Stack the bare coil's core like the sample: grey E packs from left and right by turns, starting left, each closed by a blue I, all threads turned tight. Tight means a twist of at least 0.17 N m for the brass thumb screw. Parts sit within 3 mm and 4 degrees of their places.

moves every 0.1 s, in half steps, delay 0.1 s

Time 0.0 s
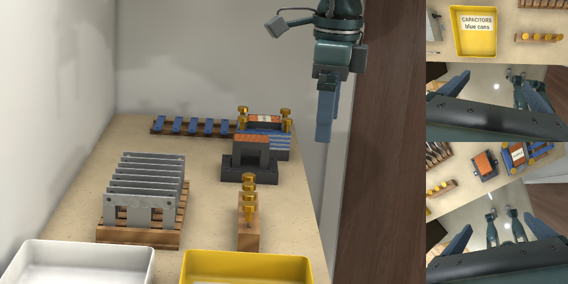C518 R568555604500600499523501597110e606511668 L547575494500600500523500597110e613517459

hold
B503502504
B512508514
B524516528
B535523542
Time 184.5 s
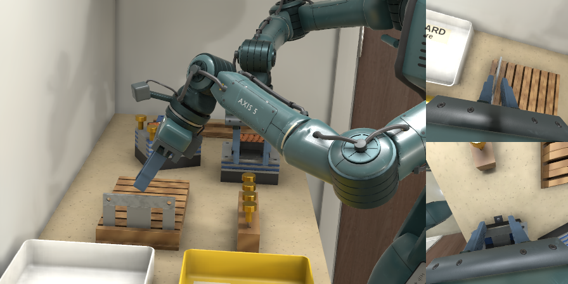C518 R525623588501600500400501503048e547561659 L477611522450587501502500600017e555579468

R501500519
R500500512
R500500504
R501500503
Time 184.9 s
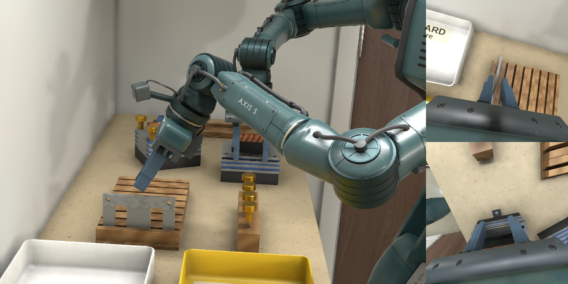C518 R525623592501600500400501503048e550560662 L477611522450587501502500600017e555579468

hold
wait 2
R500492500
R499480497
R496466500
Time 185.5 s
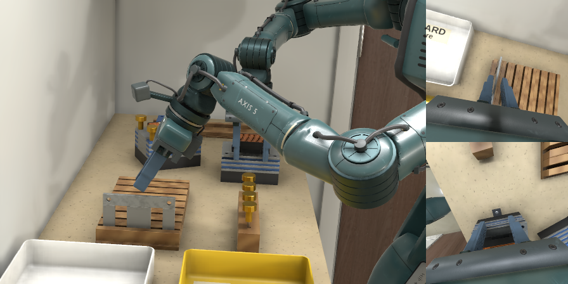C518 R525622592501600500400501502048e550559663 L477611522450587501502500600017e555579468

R493454505
R481454526
R470462549
R458480578
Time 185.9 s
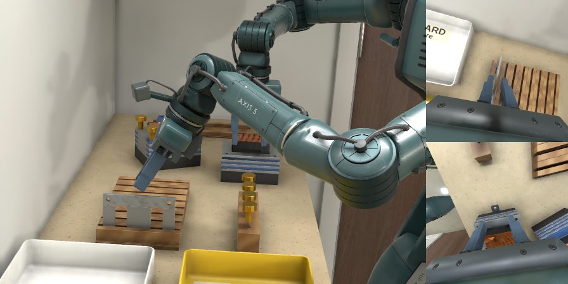C518 R523614594501600500400501502048e551556664 L477611522450587501502500600017e555579468

R449492598502500501484
R443500608
R443502608e538482526
R444502611e532484520
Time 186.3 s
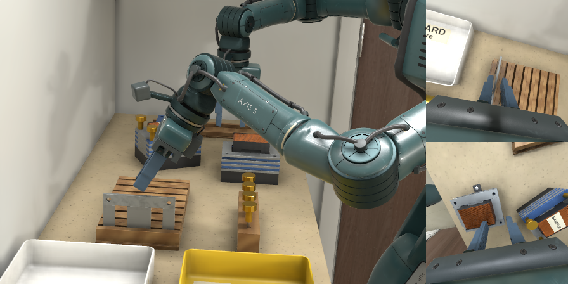C518 R513611614501600500400501503034e560552672 L477611522450587501502500600017e555579468

R442502610499500502500e525484517
R441504612
R441502612
R443502613502500501500
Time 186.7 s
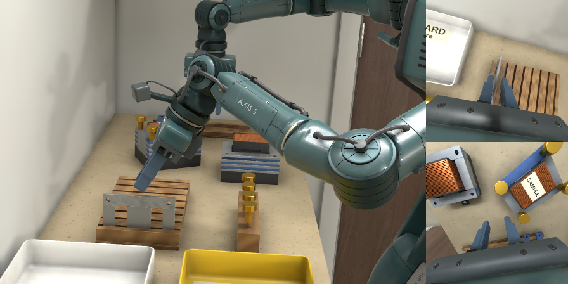C518 R501612637501600499400501503032e565549675 L477611522450587501502500600017e555579468

R445502609
R446506603
R450514593
R461532572
